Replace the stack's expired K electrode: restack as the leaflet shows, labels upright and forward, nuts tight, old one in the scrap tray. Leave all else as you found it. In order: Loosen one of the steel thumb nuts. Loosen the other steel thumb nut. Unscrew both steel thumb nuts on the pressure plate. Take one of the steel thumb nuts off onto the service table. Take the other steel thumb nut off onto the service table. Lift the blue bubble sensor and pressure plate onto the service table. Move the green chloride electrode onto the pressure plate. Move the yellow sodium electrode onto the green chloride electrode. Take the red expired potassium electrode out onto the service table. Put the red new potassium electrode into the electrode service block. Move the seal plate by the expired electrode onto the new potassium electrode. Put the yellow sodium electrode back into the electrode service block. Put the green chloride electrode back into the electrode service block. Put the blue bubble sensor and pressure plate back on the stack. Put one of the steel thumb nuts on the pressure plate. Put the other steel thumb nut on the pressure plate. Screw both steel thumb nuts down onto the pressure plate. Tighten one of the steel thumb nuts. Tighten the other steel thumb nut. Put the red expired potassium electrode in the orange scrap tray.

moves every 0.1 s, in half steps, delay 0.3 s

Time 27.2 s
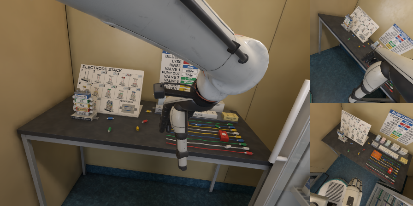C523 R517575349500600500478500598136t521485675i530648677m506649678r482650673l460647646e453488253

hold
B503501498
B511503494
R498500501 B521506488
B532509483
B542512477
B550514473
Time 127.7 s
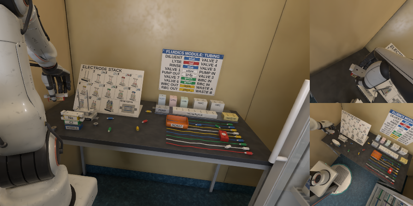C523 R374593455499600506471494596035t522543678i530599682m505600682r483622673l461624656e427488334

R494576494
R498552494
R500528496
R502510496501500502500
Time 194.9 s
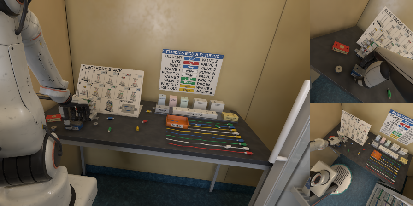C523 R403620437500600504500496600034t524545678i531601681m505600681r483616673l461618655e429488328

R500494500
R500488500
R502480499
R503462501
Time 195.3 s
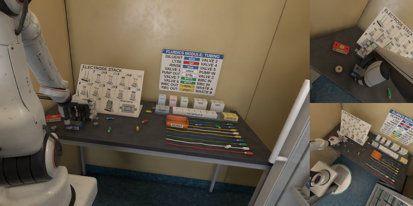C523 R403620437500600504500496600034t523546678i531602681m505602682r483616673l461618655e429488327

R501442502
R502422503502500499500
R502408506
R501400516500500500500
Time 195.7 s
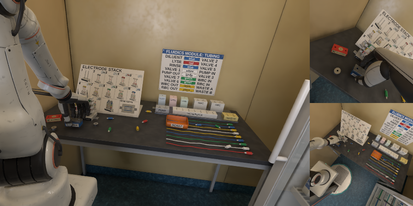C523 R403614437500600504500496600034t523546678i531602681m505602682r483616673l461618655e431488324

R501402528498502501500
R502412541498504501500
R504418554500504500500
R507430567502504499500
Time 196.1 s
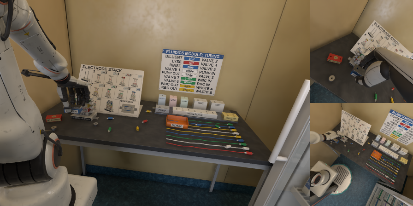C523 R403595439500600505501495600034t523546678i531602681m505602682r483616673l461618655e434489313

R508438576502506499500
R506450577503506501500
R507462574503506501500
R506484558
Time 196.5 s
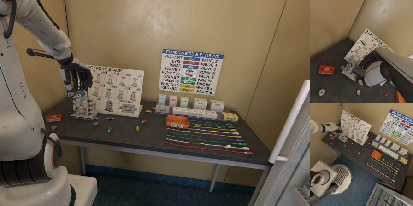C523 R404578452500600505504495600034t523546678i531602681m505602682r483616673l461618655e432489317

R504504536502504499500
R504510514504502500500
hold
hold
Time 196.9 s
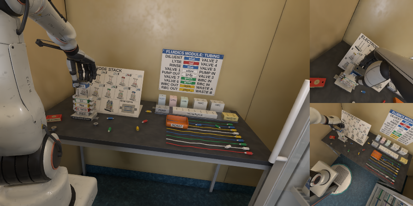C523 R405573466500600504508496600034t523546678i531602681m505602682r483616673l461618655e429488330

hold
hold
R499500498500502500500
R499504498
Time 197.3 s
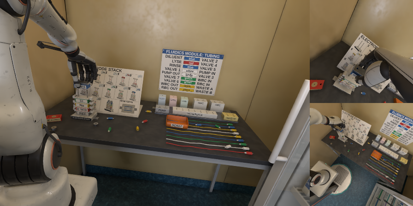C523 R405574467500600506508494599034t523546678i531602681m505602682r483616673l461618655e428488332

R501506497
R502508499
R502508499
R502506499
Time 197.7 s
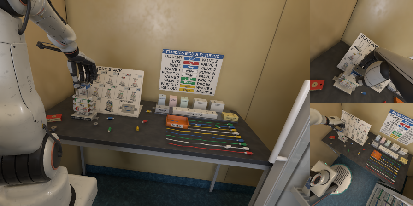C523 R405575467500600506509494599034t523546678i531602681m505602682r483616673l461618655e428488332

R501504497
R501504497
R502506499
R502508499
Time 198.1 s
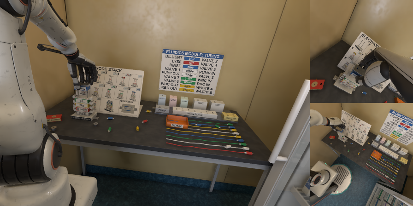C523 R405577467500600506509494599034t523546678i531602681m505602682r483616673l461618655e428488332

R502510499
R501510497
R501508497
R502504499
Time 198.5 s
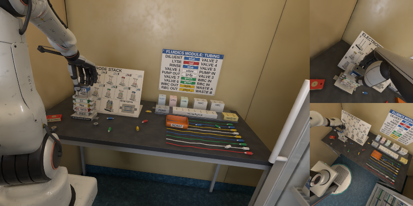C523 R405579467500600506509494599034t523546678i531602681m505602682r483616673l461618655e428488333

R502504499
R502504499
R502506499
R502508499
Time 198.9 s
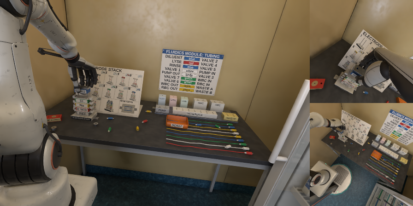C523 R405581467500600506509494599034t523546678i531602681m505602682r483616673l461618655e428488334

R501506497
R501504497
hold
hold
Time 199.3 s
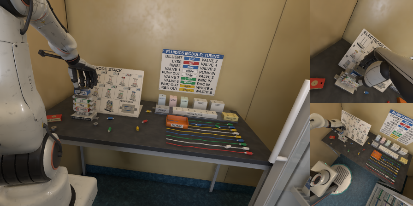C523 R405583467500600506509494599034t523546678i531602681m505602682r483616673l461618655e428488334

hold
R502510499
R502520499
R501522497
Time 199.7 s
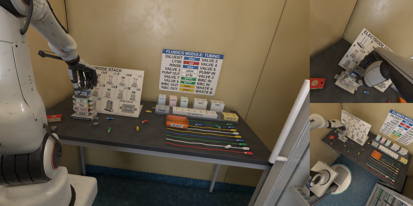C523 R405583467500600506509494599034t523546678i531602681m505602682r483616673l461618655e428488334

R501516497
R502508499
hold
hold
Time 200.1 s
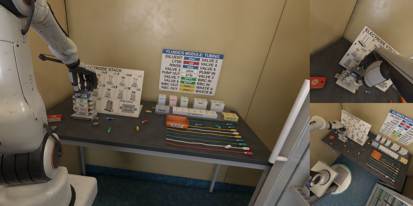C523 R405587467500600506509494599034t523546678i531602681m505602682r483616673l461618655e428488336

hold
Rt498501499i500495499m500495499
Rt499500500i500499500m500499500
Rt500499500i500501500m500501500r500501500l500501500
Ri500502500m500502500r500502500l500502500
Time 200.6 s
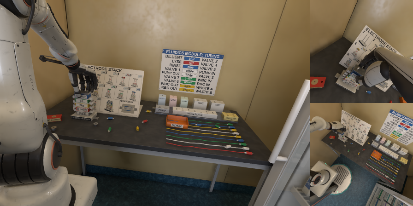C523 R405588467500600506509494599034t523546678i531602681m505602682r483616673l461618655e427488336

Rt500499500i500503500m500503500r500503500l500503500
R501490497t500498500i500503500m500503500r500504500l500503500
R501466497t500492499i499500499m501502498r500506500l501502501
R498440494t499494499i499495498m501496497r500503500l500502500
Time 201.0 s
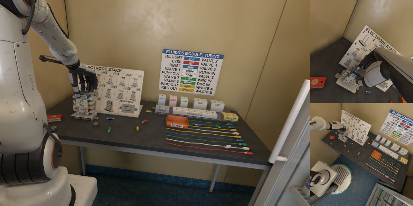C523 R405588467500600506509494599039t523544678i531604681m505604682r483617673l461620655e427488336

R488426477t499497499i499493498m500493497r499500500l500499500
R475430457497500499500i500494498m500492498r500497500l500498500
R461466439496500500500i500496499m500494499r500496500l500497500
R454510427494500502500i500497499r500496500l500496500
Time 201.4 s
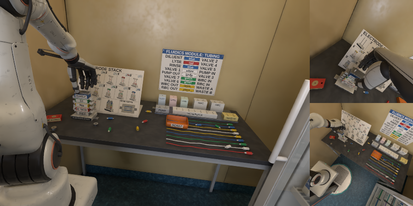C523 R404579466500600506509494599044t522537677i530602680m506603680r482622673l461623655e428488333

R451542422493498500500r500496500l500496500
R453554426m500499500r500496500l500496500
R455566429494500502500r500495500l500496500
R459568436494500502500r500495500l500496500
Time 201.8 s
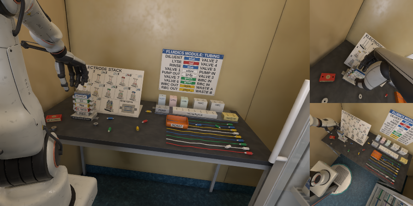C523 R395575453500600504510496599037t522538677i530596678m506596678r482618673l461618655e431488323

R465578441494498502500r500495500l500496500
R471588450r500496500l500496500
R478596462497500502500r500496500l500496500
R484596475497500502500r500496500l500496500
